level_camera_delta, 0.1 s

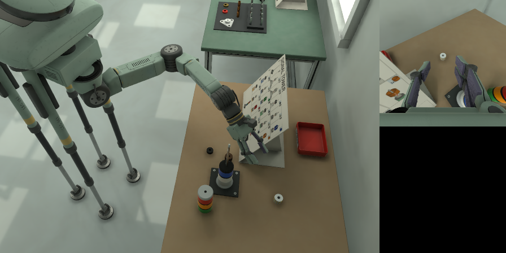R 229 963 633, 53 65 -55, -72 0 -69, 56. Base. Camera 1147, -2 78 62, 100 2 0

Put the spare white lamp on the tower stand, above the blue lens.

R529525466501501501500 B500500500
